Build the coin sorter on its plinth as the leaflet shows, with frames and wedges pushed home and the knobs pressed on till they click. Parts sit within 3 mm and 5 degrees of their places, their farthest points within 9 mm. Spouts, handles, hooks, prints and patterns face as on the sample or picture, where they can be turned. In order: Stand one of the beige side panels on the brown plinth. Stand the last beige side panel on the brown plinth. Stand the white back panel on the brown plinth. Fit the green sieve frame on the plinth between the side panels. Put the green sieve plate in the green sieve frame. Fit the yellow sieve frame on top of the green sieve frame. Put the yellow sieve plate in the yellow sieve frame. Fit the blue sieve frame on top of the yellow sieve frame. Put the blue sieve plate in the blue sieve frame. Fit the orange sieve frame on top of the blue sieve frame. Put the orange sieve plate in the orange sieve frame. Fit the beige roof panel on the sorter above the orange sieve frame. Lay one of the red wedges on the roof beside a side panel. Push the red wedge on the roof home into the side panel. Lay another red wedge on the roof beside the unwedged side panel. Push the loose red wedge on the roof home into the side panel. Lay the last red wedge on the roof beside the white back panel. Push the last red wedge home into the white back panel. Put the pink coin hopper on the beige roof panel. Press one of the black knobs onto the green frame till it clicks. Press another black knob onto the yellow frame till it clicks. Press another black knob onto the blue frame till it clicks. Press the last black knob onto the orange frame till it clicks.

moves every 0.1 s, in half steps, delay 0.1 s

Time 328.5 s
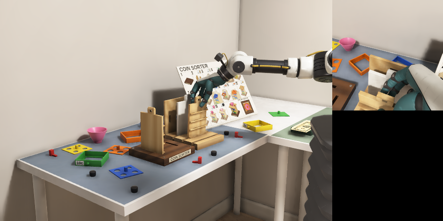C514 R529587637464588469429496571021t515529624i524564625m506565625r490540566l478539560e638547599

Rt500505500m500496500
Rt500505500i500497500m500495500
Rt500504500i500497500
Rt500505500i500497500m500495500
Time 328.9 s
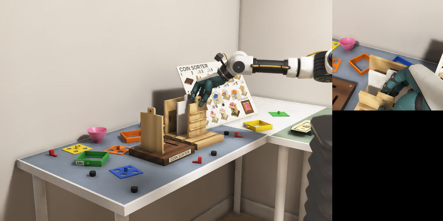C514 R529587637464588469429496571011t515534624i524561625m506560625r490540566l478539560e638547599

Rt500505500i500496500m500495500
Rt500500499m500501500
Rt500499499i500496500m500501499
Rt500506499i499500500m500497499
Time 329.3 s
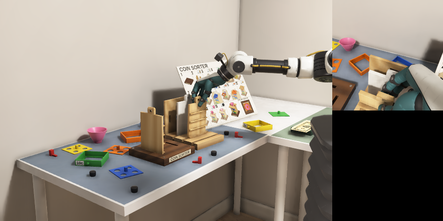C514 R529587637464588469429496571006t515537625i524557625m506557626r490540566l478539560e638547599

Rt501512497i499499499m500494498r500500499l501500499
Rt501516496i499497499m500493498r500500497l501500497
Ri499495498m499493497
Rm499492497r500500497
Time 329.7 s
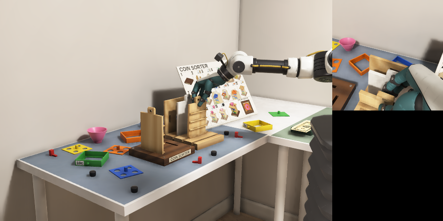C514 R529587637464588469429496571004t515538625i523558625m507557626r490540565l479539559e638547599

Rt501512496r500500497l501501497
hold
Rr500500497
Rr500500497l500500498
R501490498
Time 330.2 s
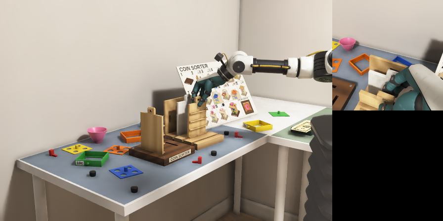C514 R529587637464588469429496571003t515539625i523557625m506557626r490540561l479540555e638547599

R501476498r500501497l500500498
R501454498
R501436496
R501436494500502500500m499492496r499501499l500501499
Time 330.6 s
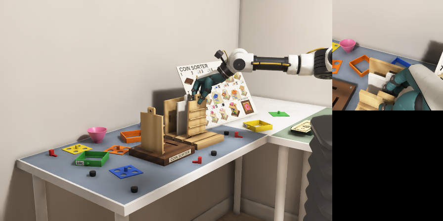C514 R529583637464588469429496571004t515539625i523557625m506557626r490541557l479540552e639543600

R498452492500508500500
R493472487500516500500
R487488480500524500500r500502499l500501499
R482494476500532500500
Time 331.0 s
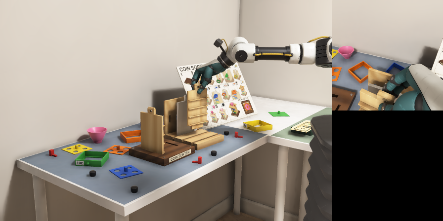C514 R528574636463588471434496575003t515539625i523558625m506556626r490541557l478541551e640536603

R479498472498536500500
R478496470498538500500
R478498470500538500500
R478498470500540500500
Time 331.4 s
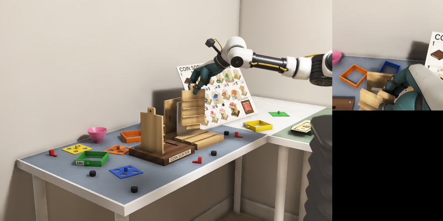C514 R524574631457588480453497588003t515539625i523558625m506556626r490543556l478542551e633552597

R477498471500540500500
R477498471500538500500
R477498473500538500500
R479498472500540500500
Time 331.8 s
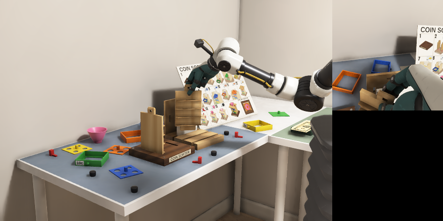C514 R519574626453588492479497598003t515539625i523558625m506556626r490543556l478542551e617569583

R478498470500538498500
R478498470498538499500t500512496
R478498470500538500500
R478498470500540500500
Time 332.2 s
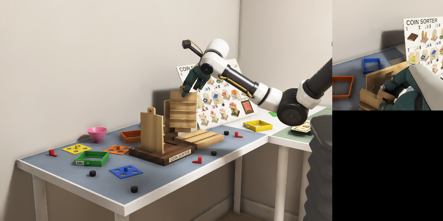C514 R515574621453588504507499600003t515539625i523558625m506556626r490543556l478542551e599575568

R477496471500540500500
R477496473500538500500
R479498472500538500500
R479496472498540500500
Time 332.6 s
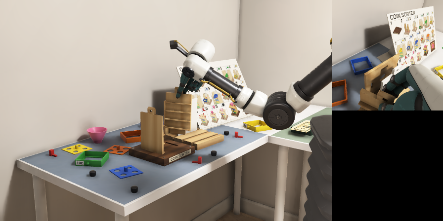C514 R510574616456588517534499594003t515539625i523558625m506556626r490543556l478542551e585574555

R477496473498538500500
R479496474500534500500
R484500477500528500500
R490508484500520500500
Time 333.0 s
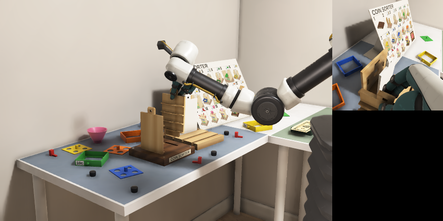C514 R505575612462588527558500582003t515539625i523558625m506556626r490543556l478542551e574568547

R494518491500510500500
R499518496500504500500t499512496m500492496
R501510498
hold
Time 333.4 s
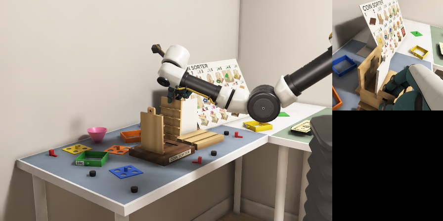C514 R503578610465588531565500576003t515539625i523558625m506556626r490543556l478542551e572566544

hold
hold
R501498496501496498500
R501500496501494498500
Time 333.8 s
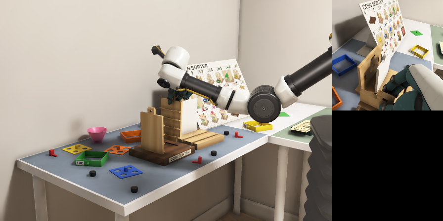C514 R503579610465588531565500576003t515538625i523558625m506556626r490543556l478542551e572566544

R501500496503492497500
R501502496503492497500
R501506496
R501508498502498500500
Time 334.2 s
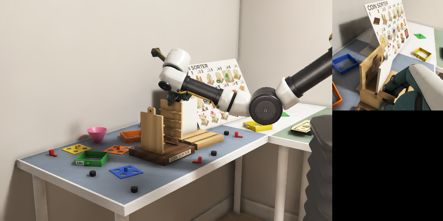C514 R503580609465589530561497579003t515538625i523558625m506556626r490543556l478542551e573568544

R501504498
R501500498
hold
hold
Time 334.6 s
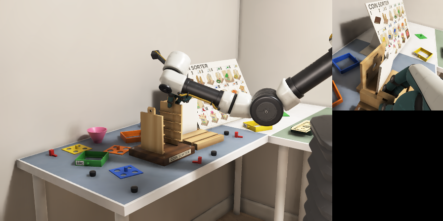C514 R503581609465588531561496579003t515538625i523558625m506556626r490543556l478542551e573568543

R501500498
R502506500
R502510500
R502508500
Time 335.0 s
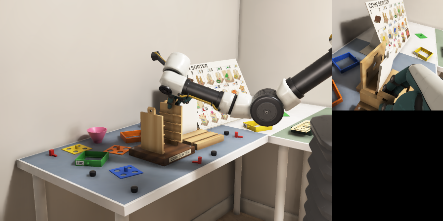C514 R503583610465588531561496579003t515539625i523558625m506556625r490543556l478542551e574569543

R501506498500500498500
hold
hold
R501508498t499516495i499493498m499490495r500500501l500500501
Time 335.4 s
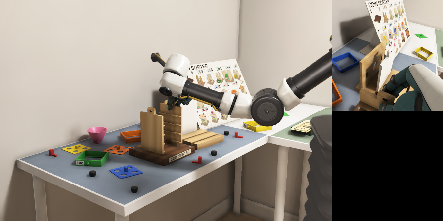C514 R503583610465589531561496579003t515538625i523558625m506556625r490543556l478542551e574569544

R503516495t502529486i498487494m499483490
R503522495t505543474i496480490m498477485
R501526496500498500500t505544473i496479490m499477485
R501528498i494480491r500500499
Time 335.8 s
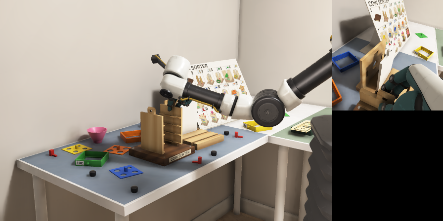C514 R503586610465588531561496580001t517539625i529555624m506554624r490543557l478542552e574570543

R501526498500500498500i491483492m498478486
R501512498i493481491
R501498498
R501496498
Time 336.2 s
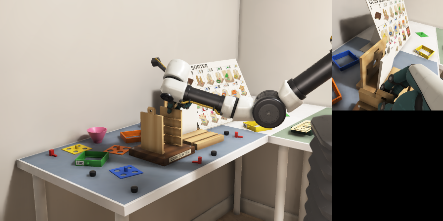C514 R503587610465588531561496579001t516540625i525557625m506555624r490543556l478542552e575570543

Ri496479490l501500499
hold
hold
hold
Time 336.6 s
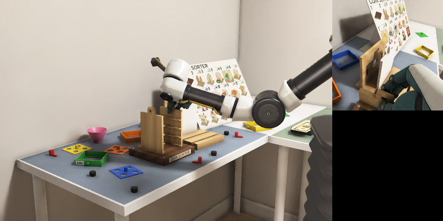C514 R503587610465589531560496580001t517539625i526556625m506555624r490543556l478542551e575570543

R501504498t502543473i493481490
R503514497
R505520497
R505526495500500500500t503542474i498479490
R503520495
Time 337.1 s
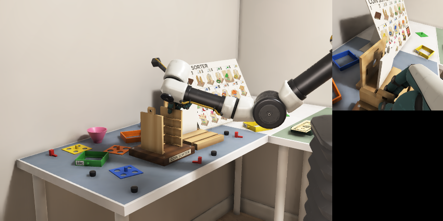C514 R503588609465588532560496580001t516540624i520557624m506555624r490543556l478542551e575570543

R501512496t505544472m498479488
R501506498
R501500498
hold
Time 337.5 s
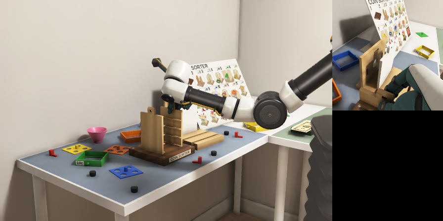C514 R504588609464588532560495580001t517540624i520557625m507556625r490543556l478542551e575571543

R501500498
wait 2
R501498496
Rt503535481i500483492m498483491
Rt501513495i500494498m499494497
Rt500499500i499501500m500501500
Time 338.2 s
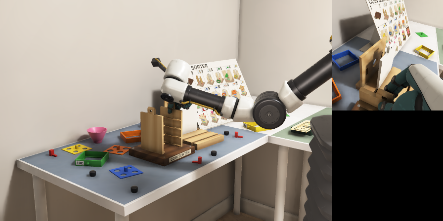C514 R503587609465588532560496580001t517540624i522557625m506556625r490543556l478542551e575571543

Rt500497500i499503500m501503500
Rt500495500i499505500m501505500
R501496498t498490500i501509500m500508500r500500503l500500503
Ri502508500r500499504l500499503
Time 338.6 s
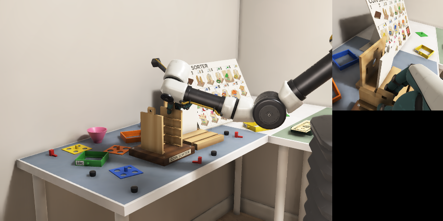C514 R503588609465588531561496579010t517536625i520561625m507560625r490543556l478542551e575571543

Rt498495500i501502500m499503500r500498507l501498506
R501492498i502498500r500499504l500499503
R501480498r499501504l501498503
R501466498r500500502l500499503
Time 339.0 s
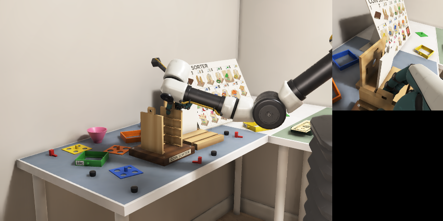C514 R503587609465588531561496579021t515529625i523565625m506565625r490541562l478540556e575571543

R501446498r500500502
R501436498
R502440500r500499501l500500501
R502456500r500499501
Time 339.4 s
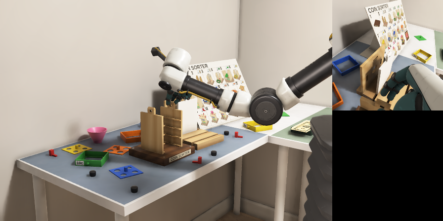C514 R503577609465588531561496579020t515529625i523564625m506565625r490541564l478539559e573568543

R501474498
Rr500500501
Rr500500501
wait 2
R505494503501494498500
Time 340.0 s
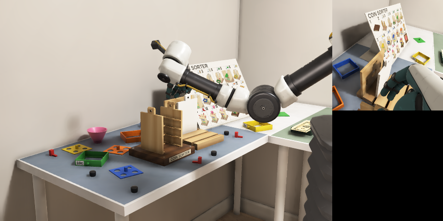C514 R503573609465588531561496579020t515529625i523564625m506565625r490540566l478539559e571566544

R506490509501488496500
R511484520500478492500
R512480526500472490500
R516478531499466488500
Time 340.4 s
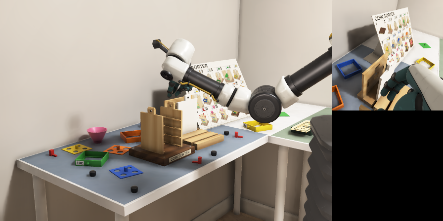C514 R505571612466590528551493586020t515529625i523564625m506565625r490540566l478539559e573567546

R514478534501464485500
R516482533501462485500
R514484534501462485500
R516486533501464485500
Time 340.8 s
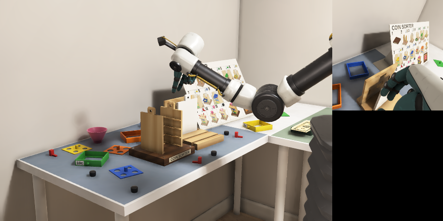C514 R507568619469593519527489596020t515529625i523564625m506565625r490540566l478539559e577568554

R516488533499464486500
R514492534499464486500
R514494534501462485500
R514494534501462485500
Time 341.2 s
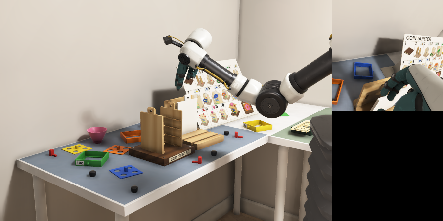C514 R511567627476596510496489599020t515529625i523564625m506565625r490540566l478539559e584567565

R516496533501464487500
R516498531499464488500
R514502532499462486500
R514504534501462485500
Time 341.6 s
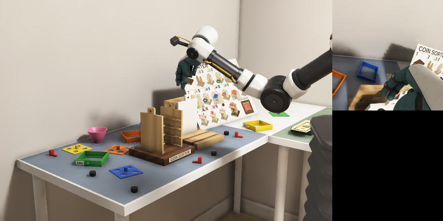C514 R513568633482598505473490596020t515529625i523564625m506565625r490540566l478539559e589565572

R514506534501464485500
R516508533501464485500
R514508532499464488500
R513512530499464488500
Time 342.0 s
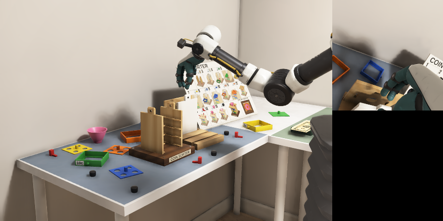C514 R517570641493600501445495583020t515529625i523564625m506565625r490540566l478539559e594560581

R513512528499468488500
R509508520500476492500
R507504513501484496500
R505500503501492498500
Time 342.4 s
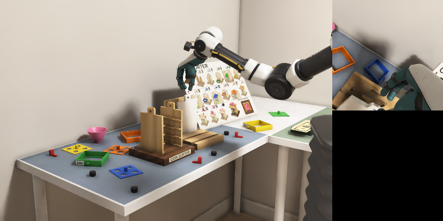C514 R518573646499600500431500573020t515529625i523564625m506565625r490540566l478539559e595556584

R504498499
hold
hold
R501510498500500500500
R501526498
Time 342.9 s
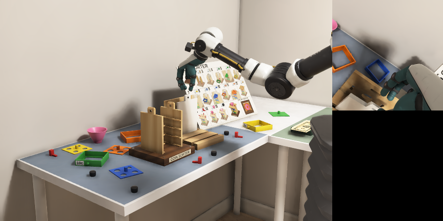C514 R519573646500600500430500571020t515529625i523564625m506565625r490540566l478539559e596556584

R503534495
R501532496
R501532496
R501530498
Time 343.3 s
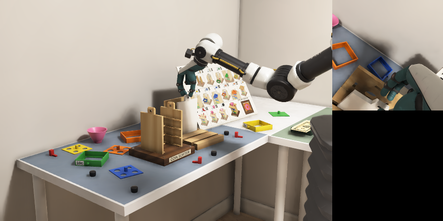C514 R519580646500600500430500571020t515529625i523564625m506565625r490540566l478539559e597559583

R503526497
R503522497
R501512498
hold
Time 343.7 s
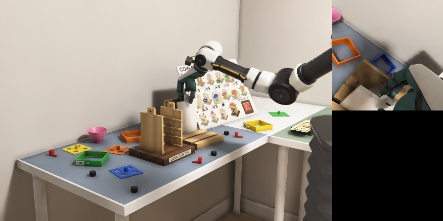C514 R519586646500600500430500571020t515529625i523564625m506565625r490540566l478539559e598561582

hold
Rt500506500i500497501m500496501
hold
Ri500496500m500495500
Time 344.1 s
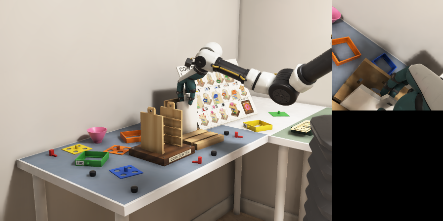C514 R519587646500600500430500571017t515532625i523563626m506563626r490540566l478539559e598561582

Rt500505500i500494500m500494500
Rt500505500i500494500m500494500
Rt500505500i500494500m500494500
Rt500500499i500493499m500499499
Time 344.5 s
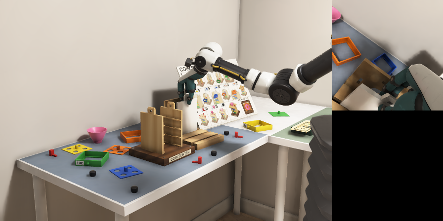C514 R519587646500600500430500571006t515536625i523557626m506557626r490540566l478539559e598561582

Rt500506498i500497499m500497498
Rt501511496i499497498m500496497r500500498l501501498
Rt501516495i499496498m500494497r500500497
Rt501514496l501501497
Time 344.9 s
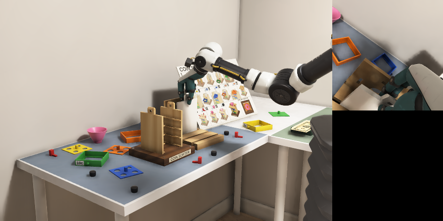C514 R519587646500600500430500571004t515537624i524556626m507556625r490541564l479539558e598561582

Ri499494498r500500497
Rt501512496r500500497l500500498
Rl500500498
Rr500500497l500500498
hold
